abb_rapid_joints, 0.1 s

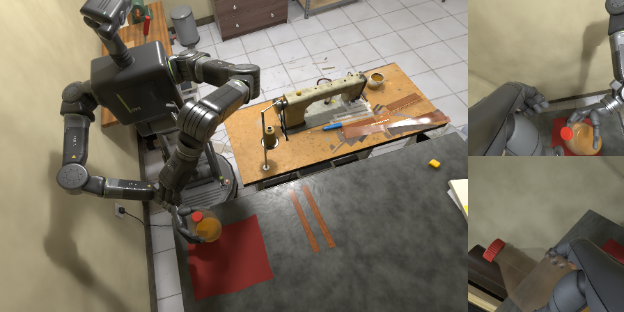R joints 80 12 -117 86 -34 -56 -142, 578 114 173, 40 91 3, 91 -41 1, 91, tips 15 -8 123, 21 100 126, 4 96 126, -13 96 122, -28 98 106. L joints 110 31 -76 66 112 -84 -23, 538 127 423, 0 0 -100, -43 90 0, 62, tips 15 -8 124, 21 -85 125, 4 -85 125, -12 -86 122, -27 -88 109. Torso joints 349. Camera 862 275 1039, -51 1 -86, 25 96 -14
T_ROB_R: MoveAbsJ [80.4,12.1,-117.1,85.8,-33.6,-56.5,-141.7], vmax, fine, tool0;
T_ROB_R: g_MoveTo 90.6;
T_ROB_R: Set_thumb [14.8,-7.8,123.5];
T_ROB_R: Set_index [20.8,99.9,126.0];
T_ROB_R: Set_middle [3.7,95.7,126.0];
T_ROB_R: Set_ring [-13.1,96.0,122.4];
T_ROB_R: Set_little [-27.5,97.9,105.6];
T_ROB_L: MoveAbsJ [110.2,31.4,-76.3,66.2,112.2,-84.3,-22.9], vmax, fine, tool0;
T_ROB_L: g_MoveTo 61.9;
T_ROB_L: Set_thumb [15.1,-8.4,124.2];
T_ROB_L: Set_index [20.6,-85.4,125.4];
T_ROB_L: Set_middle [4.1,-85.3,125.2];
T_ROB_L: Set_ring [-12.3,-85.9,121.6];
T_ROB_L: Set_little [-27.4,-87.9,109.4];
Set_torso [349.1];

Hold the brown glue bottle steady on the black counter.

T_ROB_R: MoveAbsJ [80.3,12.9,-117.4,89.2,-35.6,-56.8,-141.4], vmax, fine, tool0;
T_ROB_R: g_MoveTo 75.5;
T_ROB_R: Set_thumb [14.8,36.2,121.5];
T_ROB_R: Set_index [19.8,72.9,129.0];
T_ROB_R: Set_middle [4.8,77.8,125.4];
T_ROB_R: Set_ring [-12.5,85.2,123.2];
T_ROB_R: Set_little [-27.6,97.7,105.7];
T_ROB_L: MoveAbsJ [107.8,29.7,-71.6,61.4,118.6,-94.7,-42.0], vmax, fine, tool0;
T_ROB_L: g_MoveTo 62.2;
T_ROB_L: Set_thumb [15.2,-8.2,124.3];
T_ROB_L: Set_index [20.6,-85.3,125.4];
T_ROB_L: Set_middle [4.1,-86.0,125.2];
T_ROB_L: Set_ring [-12.3,-86.2,121.6];
